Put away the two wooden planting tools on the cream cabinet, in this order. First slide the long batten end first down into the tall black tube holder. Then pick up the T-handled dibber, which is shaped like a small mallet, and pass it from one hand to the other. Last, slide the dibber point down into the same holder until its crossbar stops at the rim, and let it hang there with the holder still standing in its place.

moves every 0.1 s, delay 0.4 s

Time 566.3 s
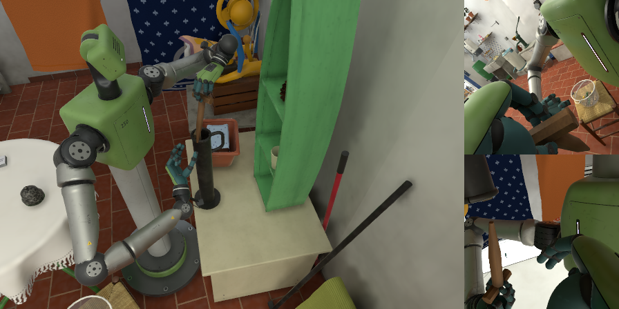C547 R460703438538434565424517562069t515505624i524589625m507589625r490540566l479539559e400715331 L473670484486597479560525576021t515474624i524439626m506438625r490457556l478458551e479679573

L498497507508504495500e508492492
L499498505506503497500t501487497
hold
hold
hold
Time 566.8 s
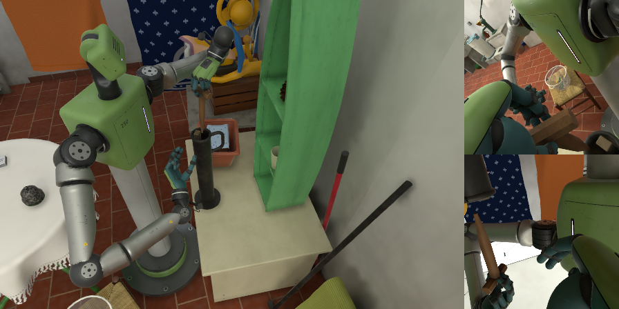C547 R460703437538434565424517562069t515505624i524589625m507589625r490540566l479539559e400715331 L473668490497600498568503573021t515474624i524439626m506438625r490457556l478458551e484675568

L499507502500504500500
L498515504500509499500
L498520505500512499500
L499521505500513499500
L499527504500515499500
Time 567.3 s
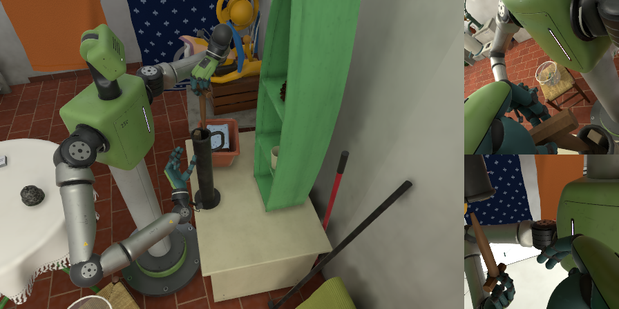C547 R460703437538434565424517562069t515505624i524589625m507589625r490540566l479539559e400715331 L473668491499600502570500571021t515474624i524439626m506438625r490457556l478458551e485675568

L499531502500516499500
L499535501500516499500
L499538501500514499500
L500540501500508499500
L500540500500503499500
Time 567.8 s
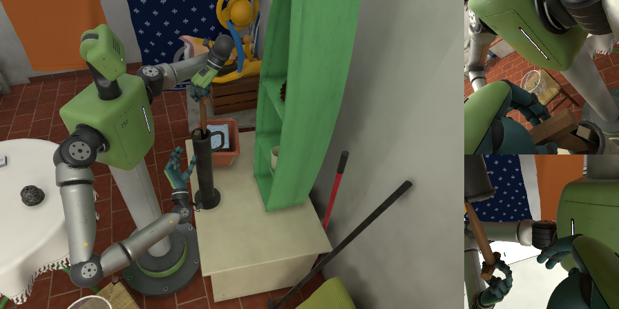C547 R460703437538434565424517562069t515505624i524589625m507589625r490540566l479539559e400715331 L472681493501600502585498552021t515474624i524439626m506438625r490457556l478458551e484682568

L500538500e487507512
L500533500
L500525501
L499518501
L500513500
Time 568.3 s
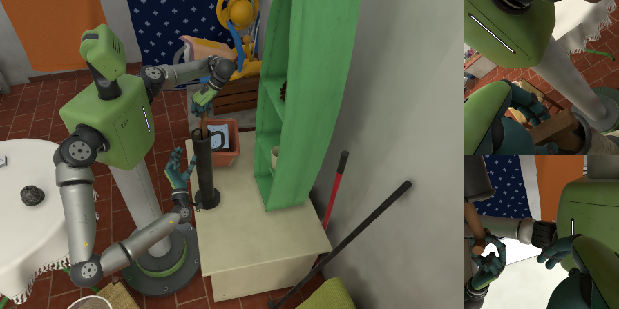C547 R460703437538434565424517562069t515505624i524589625m507589625r490540566l479539559e400715331 L472702493502600502593497537021t515474624i524439626m506438625r490457556l478458551e479689572

L500512500
L500512500
L500511500
L500506500
hold
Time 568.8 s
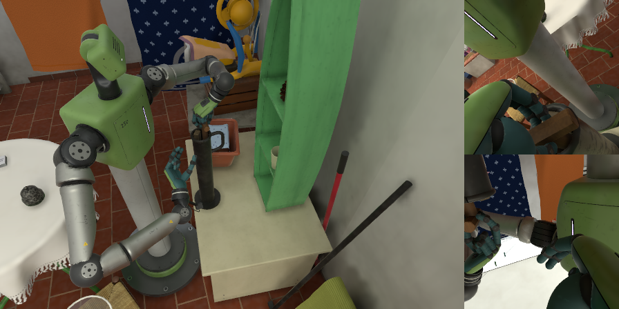C547 R460703437538434565424517562069t515505624i524589625m507589625r490540566l479539559e400715331 L472714493502600502593497537021t515474624i524439626m506438625r490457556l478458551e475691575

hold
L500501496
L501502493
L501502494
hold
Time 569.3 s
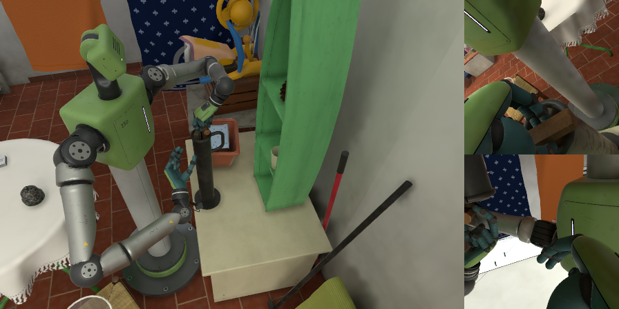C547 R460703437538434565424517562069t515505624i524589625m507589625r490540566l479539559e400715331 L472718493502600502593497537021t515474624i524439626m506438625r490457556l478458551e475692575

hold
hold
Lt500493499i499504499m500502499
Lt499500500i500501500m500501500
Lt500501500i500499500m500499500
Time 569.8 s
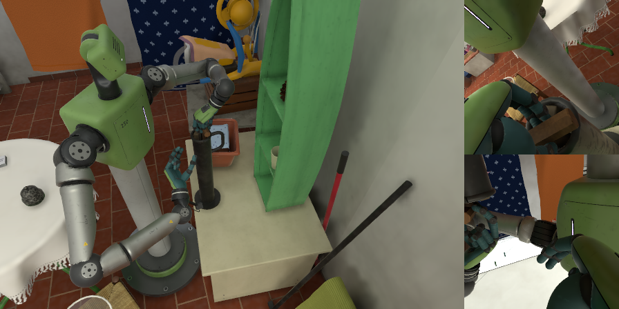C547 R460703437538434565424517562069t515505624i524589625m507589625r490540566l479539559e400715331 L472718491502600502593497537021t515474624i524439626m506438625r490457556l478458551e476693573

Lt501501500i500498500m500498500
Lt501501500i500497500m500497500
Lt500502500i500497500m500497500
Lt500507500i500489500m500491500r500501504l500502502
Li500489500m500491500l500501503
Lt500503500r500502507l501502505
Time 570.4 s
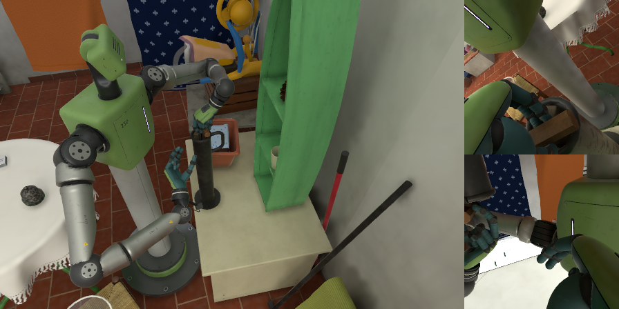C547 R460703437538434565424517562069t515505624i524589625m507589625r490540566l479539559e400715331 L472718491502600502593497537026t515477625i524437626m506435625r490457556l478458551e476693573

Ll500501503
Lr500500503
Lr500500502l500500502
Lr500500502
Lr500500502
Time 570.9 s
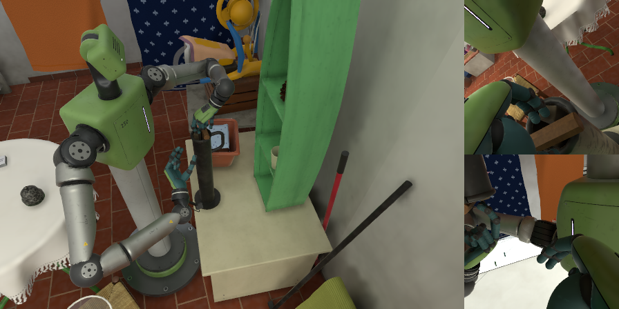C547 R460703437538434565424517562069t515505624i524589625m507589625r490540566l479539559e400715331 L472718491502600502593497537042t515483625i524425626m506425625r490459562l478460555e476693573

Lr500500502l501500501
hold
Ll500500501
L500493500t500504500i500495500m500495500l500501501
L500482500t500510500i500490500m500489500
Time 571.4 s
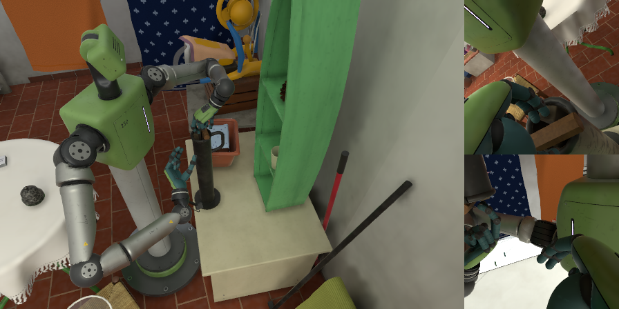C547 R460703437538434565424517562069t515505624i524589625m507589625r490540566l479539559e400715331 L472718491502600502593497537042t515482625i524424626m506425625r490459565l478460558e476693573

L498468503t500513500i500487500m500487500
L495456509
L489452520
L483454533
L479461539
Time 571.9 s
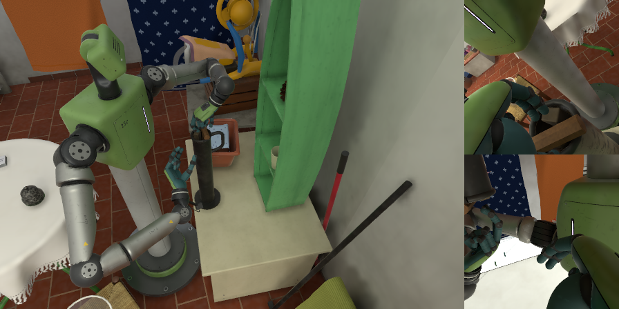C547 R460703437538434565424517562069t515505624i524589625m507589625r490540566l479539559e400715331 L472713492502600502593497537056t515488625i524417626m506417626r490460566l478461559e478691572

L479465539
L482470533
L487478524
L493487515
L497495506
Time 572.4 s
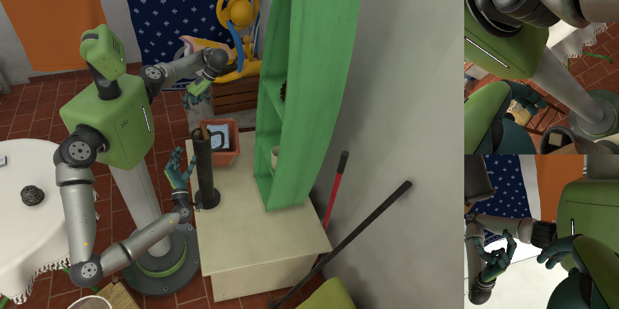C547 R460703437538434565424517562069t515505624i524589625m507589625r490540566l479539559e400715331 L464689506503600501593497537070t515496625i524411626m506411625r490460566l478461559e467678584

hold
hold
L500500500
hold
hold
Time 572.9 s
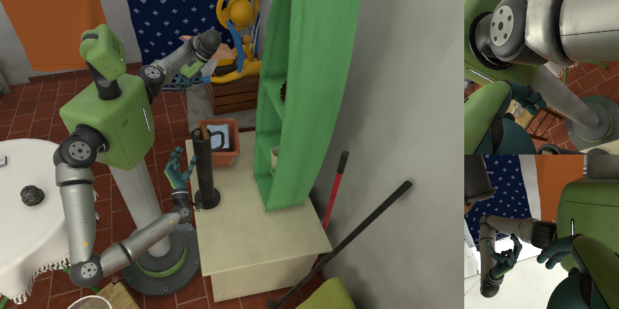C547 R460703437538434565424517562069t515505624i524589625m507589625r490540566l479539559e400715331 L459681515503600502593497537070t515496625i524411626m506411625r490460566l478461559e459673588

hold
hold
hold
hold
hold
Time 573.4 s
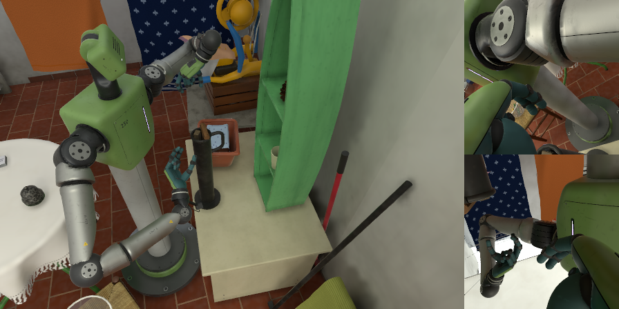C547 R460703437538434565424517562069t515505624i524589625m507589625r490540566l479539559e400715331 L459681515503600502593497537070t515496625i524411626m506411625r490460566l478461559e459673588

hold
hold
hold
hold
hold
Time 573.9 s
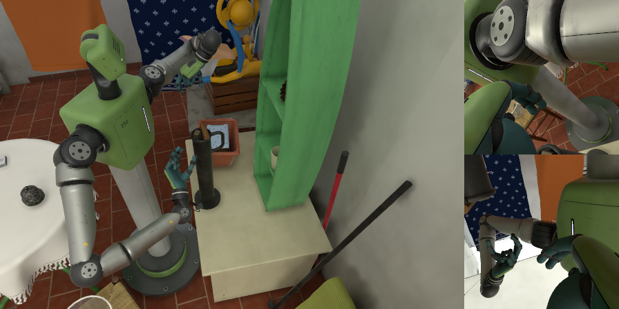C547 R460703437538434565424517562069t515505624i524589625m507589625r490540566l479539559e400715331 L459681515503600502593497537070t515496625i524411626m506411625r490460566l478461559e459673588

hold
hold
hold
hold
